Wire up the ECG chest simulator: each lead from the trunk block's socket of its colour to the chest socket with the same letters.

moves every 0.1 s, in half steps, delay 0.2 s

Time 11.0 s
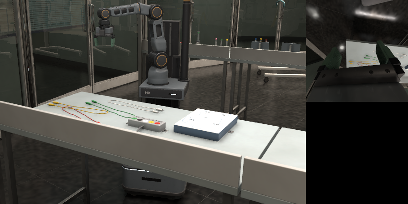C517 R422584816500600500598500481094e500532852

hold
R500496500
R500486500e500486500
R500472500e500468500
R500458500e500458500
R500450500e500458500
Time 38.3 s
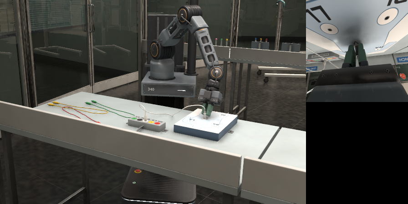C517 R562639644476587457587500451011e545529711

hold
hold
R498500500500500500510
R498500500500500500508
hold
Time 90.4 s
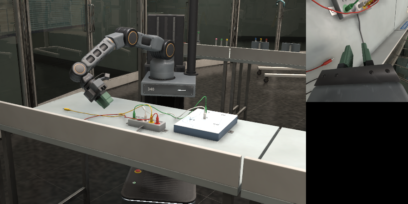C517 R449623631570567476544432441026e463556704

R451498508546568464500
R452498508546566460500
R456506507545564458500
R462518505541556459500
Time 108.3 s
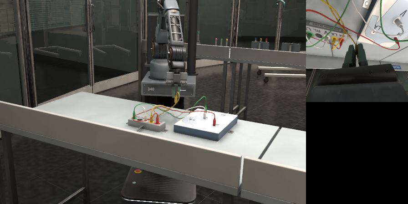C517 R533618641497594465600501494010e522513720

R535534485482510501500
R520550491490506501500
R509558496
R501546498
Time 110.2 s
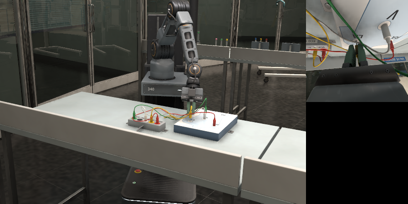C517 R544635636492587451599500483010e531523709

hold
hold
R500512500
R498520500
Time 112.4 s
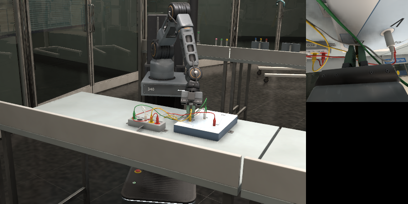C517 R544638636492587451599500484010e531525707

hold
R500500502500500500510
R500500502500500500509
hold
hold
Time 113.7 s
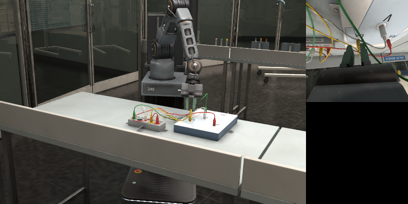C517 R544629642491587452598500481019e530519714

R431456505526548489500
R408468494535560483507
R391482484537568476500
R379492479532572471500
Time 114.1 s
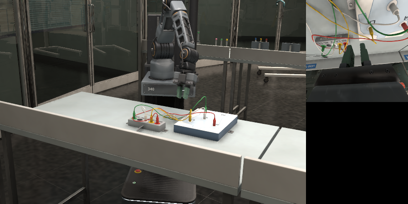C517 R529617644485596475585499447019e522513719

R374498474527572468500
R373500470524570465500
R372500468517570463500
R372500466513570460500
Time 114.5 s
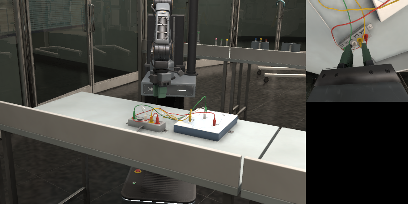C517 R505616639500600499551499414026e511518712

R374498466506570459500
R373498462502570458500
R372498460496570460500
R372498458488570462500
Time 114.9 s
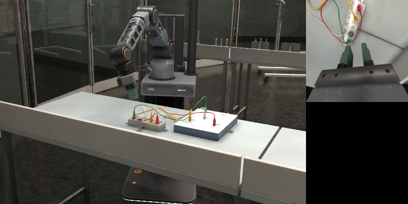C517 R476616631532595499498500400026e491529704

R369498455482570461500
R369502455478570462500
R371512454473572468500
R380526456470572470500
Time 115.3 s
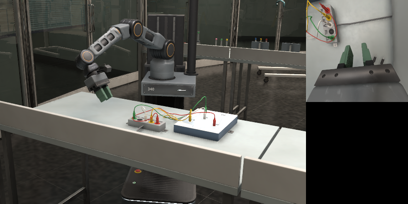C517 R447615622551580468447500415026e471546703

R395546460467568477500
R415568466471558485500
R443584477479540491500
R468588487486524495500
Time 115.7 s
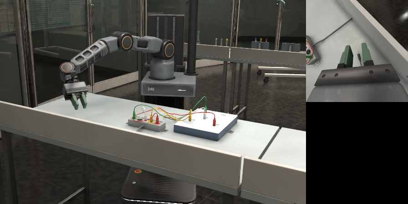C517 R422623614539558428412500452026e459562706

R488578493494512500500
R500560494
R503536495
R502518500
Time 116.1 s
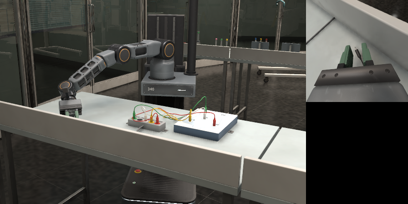C517 R416641611529550418406500467026e456581706

hold
hold
hold
R502512500500502500500
R500522502
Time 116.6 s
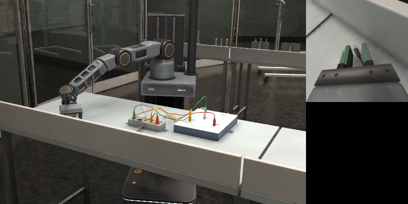C517 R416643611529550418406500467026e456583706

R500526502
R500520500
R500512500
R500504500
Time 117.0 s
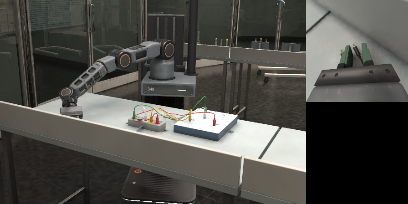C517 R416648611528550418405500468026e456587707

hold
R500502500500500500474
hold
hold
hold
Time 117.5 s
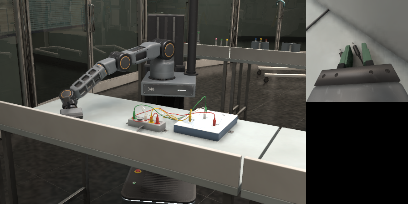C517 R416648611528550418405500467026e456587707

hold
hold
hold
hold
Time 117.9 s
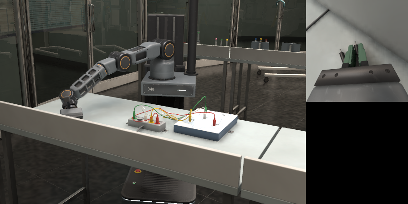C517 R416648611528550418405500467011e456587707

R500496500
R500484500
R502456500500498502500
R504432501500494506500
R512416505497482521500
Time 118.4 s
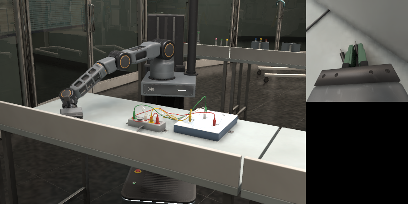C517 R416647611528550418405500468010e456585706

R520414507493468537500
R530426511488452550500
R538448513487442561500
R545472515483436564500
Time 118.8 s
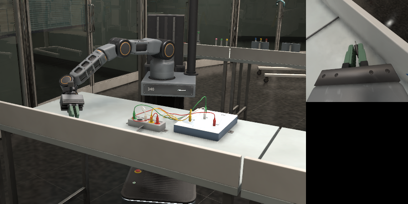C517 R419628612532553421415479452010e458564707

R550490516483430562500
R552500518482428558500
R550502518481426554500
R550502518480424552500
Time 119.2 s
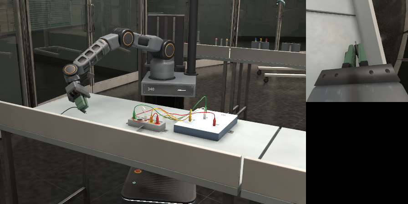C517 R429623616541561433467441426010e461555706

R550502518478424551500
R550502518475422548500
R550502518476420543500
R548502519475418539500
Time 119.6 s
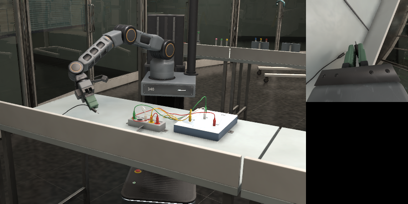C517 R440623620550570448535429439010e465551705

R548502519474416535500
R548502519473416534500
R548502519470416530500
R546500519471414526500
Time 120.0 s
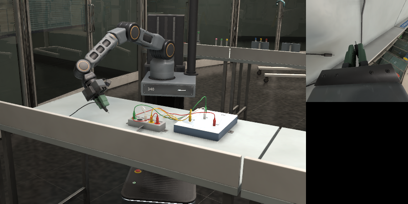C517 R451624624555577467579440490010e470548703

R546500519473412523500
R546500519474412519500
R546502519475410515500
R544502518474408513500
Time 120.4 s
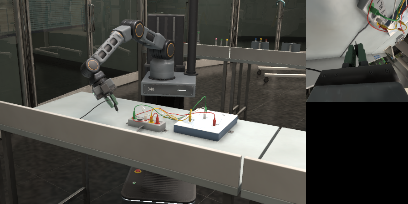C517 R460624628555582484577458547010e474546701

R544500518475408508500
R544500520478408503500
R544500520480408501500
R542500518481408499500
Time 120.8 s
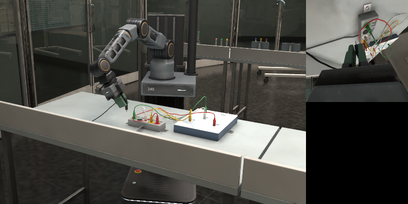C517 R472624633549587508521480596010e482544698

R539500517482408494500
R534500514483414492500
R528502512488424493500
R519508510494444493500
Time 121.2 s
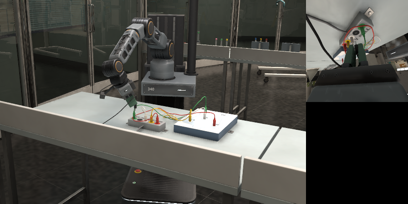C517 R480624636540588525460493592010e487543696

R510518506499464494500
R503530503501482496500
R502536501503494497500
R502530500
